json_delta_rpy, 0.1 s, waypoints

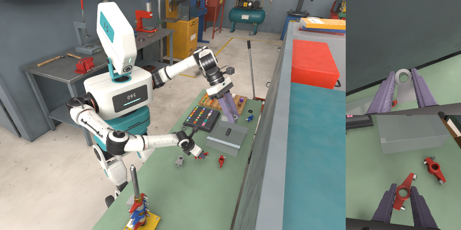R 459 222 53, 3 59 -81, 100 -5 0, 31. L 614 221 402, 58 9 -81, 16 -99 0, 35. Base. Camera 967 -444 917, -61 54 -58, 67 75 0

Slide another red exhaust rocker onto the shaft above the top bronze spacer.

{"right": {"position": {"x": 3.3, "y": -12.6, "z": 26.0}, "rotation": {"roll": -0.1, "pitch": 0.2, "yaw": -4.2}, "grip": 0.00}, "left": {"position": {"x": -0.5, "y": -0.2, "z": 0.6}, "rotation": {"roll": 0.2, "pitch": 0.2, "yaw": 0.0}, "grip": 0.00}}
